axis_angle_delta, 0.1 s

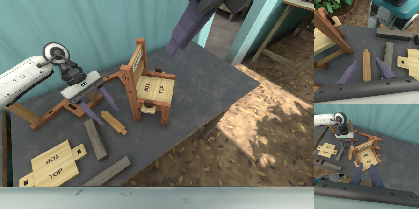R 423 -46 364, 33 32 -89, 70 -72 -1, 28. L 414 195 71, -30 -41 -86, -81 58 1, 70. Base. Head 0 54. Camera 143 0 525, 58 0 -81, 0 -100 0

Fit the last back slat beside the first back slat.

right position: 0.0 0.0 0.0; rotation: -0.43 0.81 -0.39 0.1
left position: 0.0 -0.6 -0.5; rotation: -0.10 0.00 -1.00 5.0
base: 0.0 0.0 0.0
head: -0.1 -0.1
